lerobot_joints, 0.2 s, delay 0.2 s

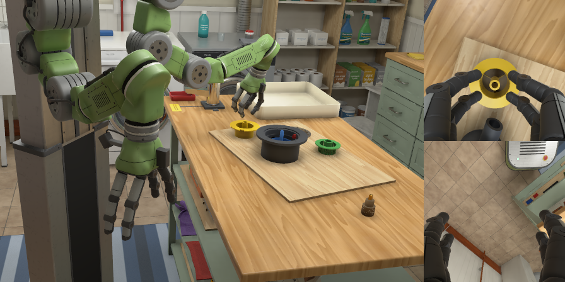R joints 25 -40 97 63 104 165 -11, 392 -362 219, 0 0 -100, 0 100 0, 126, tips 18 -74 147, 18 74 147, -18 74 147, -18 -74 147. L joints 64 -12 60 56 114 135 -49, 207 575 108, -27 9 -96, 35 94 -1, 37, tips 18 27 147, 18 -26 147, -18 -27 147, -18 26 147. Torso joints 825. Base. Camera 839 -1022 696, -40 83 -39, 89 45 5
{"right_j1.pos": 25.4, "right_j2.pos": -40.4, "right_j3.pos": 96.6, "right_j4.pos": 62.6, "right_j5.pos": 104.5, "right_j6.pos": 164.6, "right_j7.pos": -10.6, "right_grip.pos": 100, "right_thumb_x.pos": 18.4, "right_thumb_y.pos": -73.8, "right_thumb_z.pos": 146.7, "right_index_x.pos": 18.4, "right_index_y.pos": 73.7, "right_index_z.pos": 146.7, "right_middle_x.pos": -18.4, "right_middle_y.pos": 73.7, "right_middle_z.pos": 146.7, "right_ring_x.pos": -18.4, "right_ring_y.pos": -73.7, "right_ring_z.pos": 146.7, "left_j1.pos": 63.6, "left_j2.pos": -12.2, "left_j3.pos": 59.7, "left_j4.pos": 56.5, "left_j5.pos": 113.6, "left_j6.pos": 134.8, "left_j7.pos": -49.0, "left_grip.pos": 30, "left_thumb_x.pos": 18.4, "left_thumb_y.pos": 26.8, "left_thumb_z.pos": 146.7, "left_index_x.pos": 18.4, "left_index_y.pos": -26.5, "left_index_z.pos": 146.7, "left_middle_x.pos": -18.4, "left_middle_y.pos": -26.8, "left_middle_z.pos": 146.8, "left_ring_x.pos": -18.4, "left_ring_y.pos": 26.4, "left_ring_z.pos": 146.6, "t1.pos": 824.6, "forward.pos": 0.0, "left.pos": 0.0, "turn_left.pos": 0.0}

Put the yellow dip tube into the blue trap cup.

{"right_j1.pos": 25.4, "right_j2.pos": -40.4, "right_j3.pos": 96.6, "right_j4.pos": 62.7, "right_j5.pos": 104.5, "right_j6.pos": 164.6, "right_j7.pos": -10.6, "right_grip.pos": 100, "right_thumb_x.pos": 18.4, "right_thumb_y.pos": -73.8, "right_thumb_z.pos": 146.7, "right_index_x.pos": 18.4, "right_index_y.pos": 73.6, "right_index_z.pos": 146.7, "right_middle_x.pos": -18.4, "right_middle_y.pos": 73.6, "right_middle_z.pos": 146.7, "right_ring_x.pos": -18.4, "right_ring_y.pos": -73.6, "right_ring_z.pos": 146.7, "left_j1.pos": 64.9, "left_j2.pos": -10.4, "left_j3.pos": 52.1, "left_j4.pos": 58.0, "left_j5.pos": 119.5, "left_j6.pos": 126.5, "left_j7.pos": -43.3, "left_grip.pos": 30, "left_thumb_x.pos": 18.4, "left_thumb_y.pos": 27.2, "left_thumb_z.pos": 146.7, "left_index_x.pos": 18.4, "left_index_y.pos": -27.1, "left_index_z.pos": 146.8, "left_middle_x.pos": -18.4, "left_middle_y.pos": -27.1, "left_middle_z.pos": 146.4, "left_ring_x.pos": -18.4, "left_ring_y.pos": 26.7, "left_ring_z.pos": 146.7, "t1.pos": 824.6, "forward.pos": -0.1, "left.pos": 0.1, "turn_left.pos": 0.0}
